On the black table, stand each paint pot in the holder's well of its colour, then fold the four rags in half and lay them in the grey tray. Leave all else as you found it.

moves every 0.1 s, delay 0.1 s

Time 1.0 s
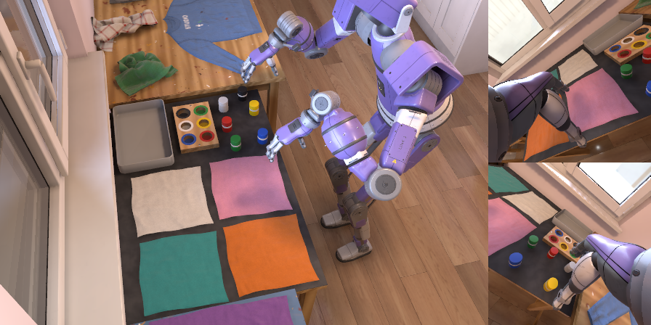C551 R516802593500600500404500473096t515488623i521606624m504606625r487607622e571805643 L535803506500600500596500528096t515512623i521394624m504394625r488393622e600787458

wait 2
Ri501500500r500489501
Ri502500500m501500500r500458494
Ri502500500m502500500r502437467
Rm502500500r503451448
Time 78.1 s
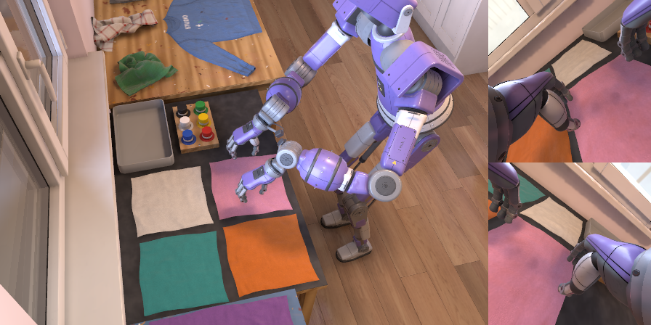C551 R500834527499600500401499483051t515514625i521580626m504578626r488579622e553803600 L507834485498600500599502516044t515483624i521424626m504424625r488424622e602791460

R500511500t500503500 L500511500
R500511500t500503499i500496499m500497499 L501511500
R500511500t500499500i500499500m500499500 L500510501
R500510500t500501500 L500510500
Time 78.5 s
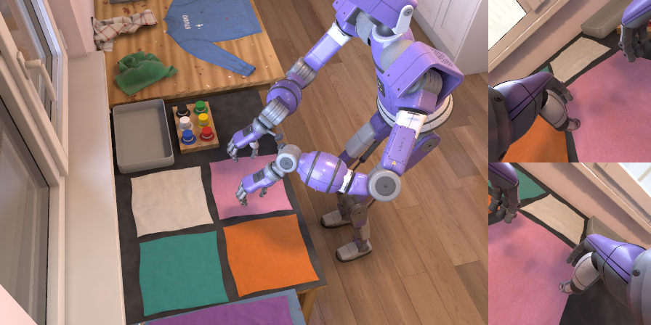C551 R500839527499600500401499483043t515517624i521575625m504575625r488577622e555804600 L507838485498600500599502516044t515483624i521424626m504424625r488424622e603792461

R500510500m500501500 L500511500
R500510500t500501500 L500511500
R500510500 L500510500
R501511500 L500510500
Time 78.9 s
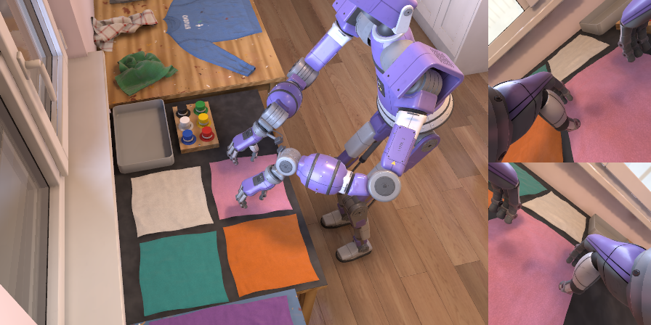C551 R500842527499600500401499483044t515517624i521576626m504576625r488577622e556805600 L507842485498600500599502516044t515483624i521424626m504424625r488424622e603793462

R501510499 L500510500e500501500
R500509500 L500509500
R499507500 L500507499
R499505500 L500505500
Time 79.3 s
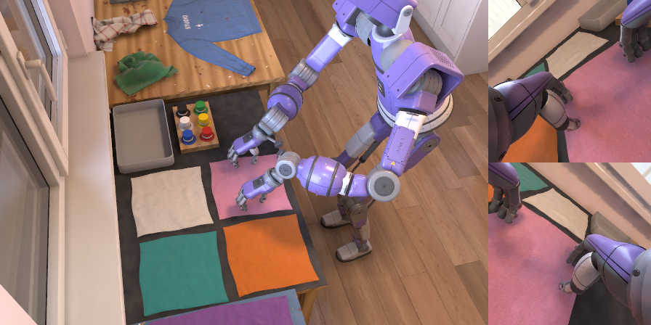C551 R500847527499600500401499483044t515517624i521576626m504576625r488577622e557806600 L507846485498600500599502516044t515483624i521424626m504424625r488424622e603794463

R500503500 L500503500
hold
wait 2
R500501500 L500501500
R500503500 L500503500
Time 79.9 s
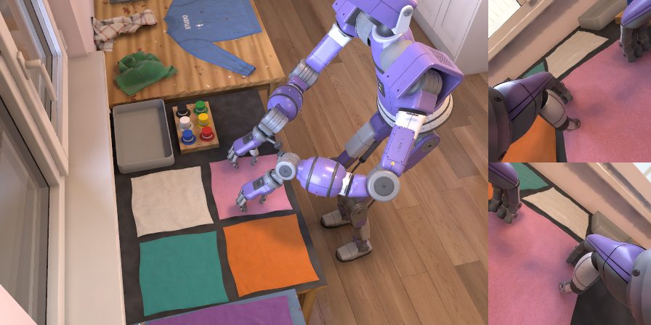C551 R500847527499600500401499483044t515517624i521576626m504576625r488577622e557806600 L507847485498600500599502516044t515483624i521424626m504424625r488424622e603795463

R500504500 L500504500
R500504500 L500504500
R500503500 L500504500
R500504500 L500504500
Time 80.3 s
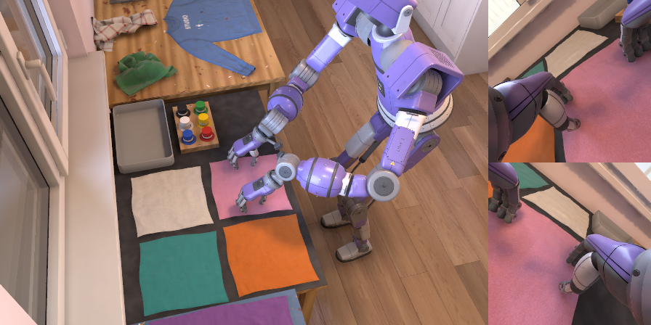C551 R500848527498600500401498483044t515517624i521576626m504576625r488577622e557807600 L507848485498600500599502516044t515483624i521424626m504424625r488424622e603795464

R500505500 L500505500
R500504500
Ri500500499
L500504500
hold
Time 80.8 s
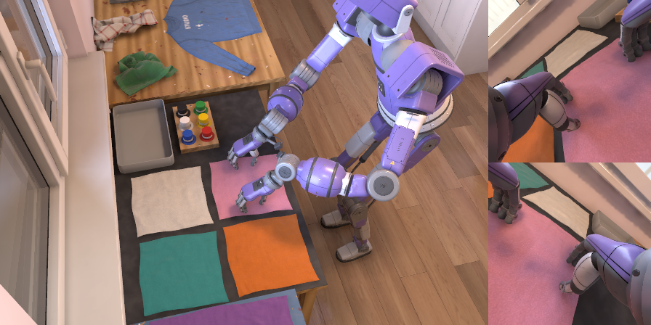C551 R500848527499600500401499483044t515517624i521576625m504576625r488577622e557806600 L507849485499600500599501516044t515483624i521424626m504424625r488424622e603795464

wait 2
R500504501500500499500 L500504500500500499500
R499504501501500498500 L500504500500500498500
R499503500501500498500t501500501 L500504500500500498500t500499500
R500504500501500498500i500501501 L500504500500500498500i500499500
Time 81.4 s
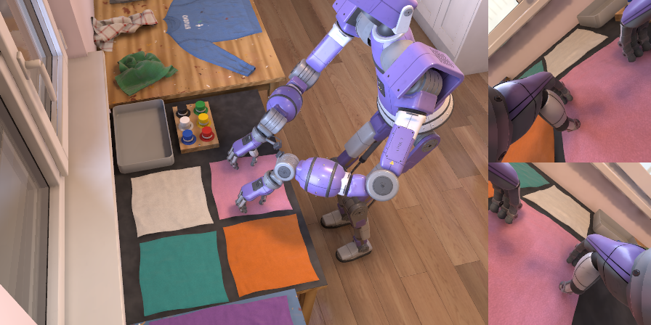C551 R500848527501600500401501483044t515517624i521575625m504576625r488577622e557806599 L507849485500600500599500516044t515483624i521425625m504424625r488424622e602795464

hold
Rm500500501
Lm500499500
R500505501
Rt500500499i501502500 Li501498500
Ri501503500m499500501 Lm500499501
Lt501500500
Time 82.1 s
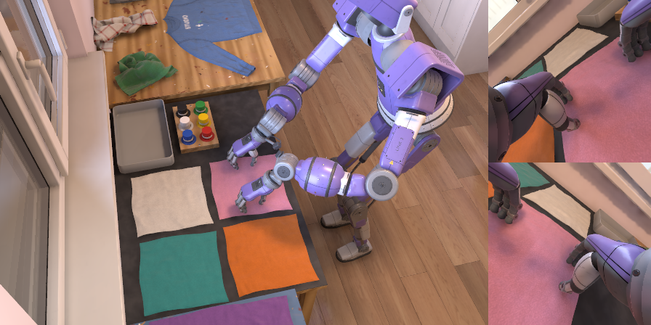C551 R500848527501600500401501483043t515518624i521575625m504576625r488577622e557806599 L507849485500600500599500517043t515482624i521424625m504424625r488424622e602795464

Lt500501500
Rt500504500i500497500m500496500r500496500 Lt500496500i500503500m500503500r500504500
Rt500505500i500496500m500495500r500495500 Lt500495500i500504500m500504500r500505500
Ri500496500r500495500 L501505500m500504500r500505500
Rt500504500i500495500m500495500r500494500 Lt500495500i500504500m500505500r500505500
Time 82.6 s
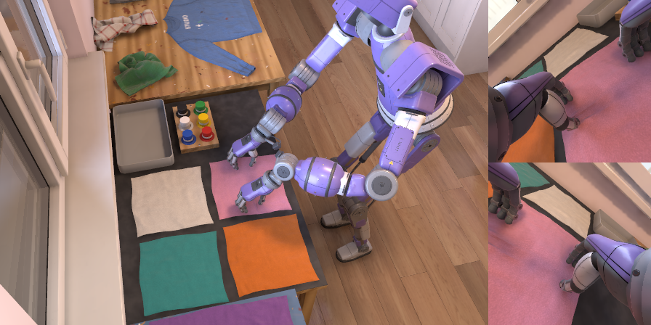C551 R500848527501600500401501483037t515522624i521574625m504574625r488572622e557806599 L506849485500600500599500516040t515481625i521426625m504426625r488428622e602795464

Ri500495500m501500500r500495500 Lt500495500i500504500r500505500
Rt500503500i500495500m500501500r500494500 Lt500494500i500504500m500502500r500505500
Rt500503500i500497500r500494500 Lt500494500i500505500m500499500r500505500
Rt500503500i500498499r500494500 Lt500498499m500499500r500505500
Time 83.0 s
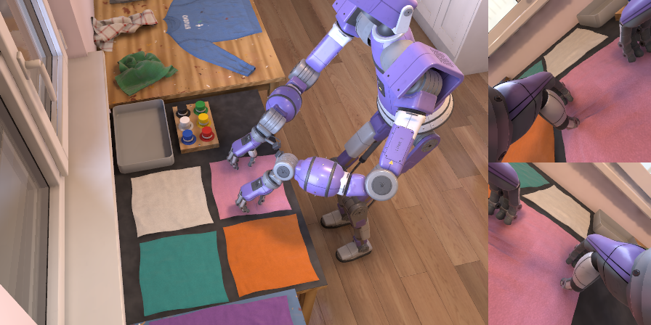C551 R500848527501600500401501483034t515525624i521573626m504574625r488565622e557806599 L507849485501600500599500516038t515480625i521427626m504427625r488434622e602795464

Rt500503500r500494500 L501505500t500495499i500502500m500501500r500499500
Rt500503500i500498500r500494500 Lt502478494i500512497m500507498
Rt500503500i499500500r500494500 L502505500500500498500t504464487i499521494m500511497
Rt500504500r500494500 Lt505461481i499526491m500513496
